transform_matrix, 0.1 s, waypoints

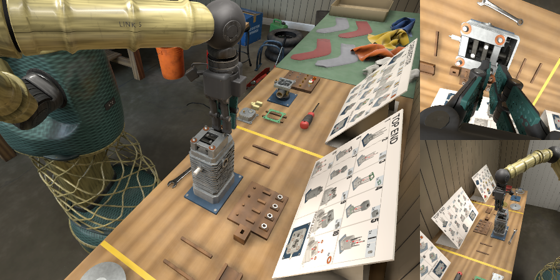R 725 -190 258, 1 0 -100, 24 97 0, 11. Base. Camera 877 -678 655, -27 70 -66, 94 33 -4
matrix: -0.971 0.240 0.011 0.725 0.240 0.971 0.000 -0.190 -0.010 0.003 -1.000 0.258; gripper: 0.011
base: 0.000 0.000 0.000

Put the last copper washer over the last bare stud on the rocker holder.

matrix: -0.971 0.239 0.004 0.723 0.239 0.971 -0.003 -0.191 -0.004 -0.002 -1.000 0.244; gripper: 0.009
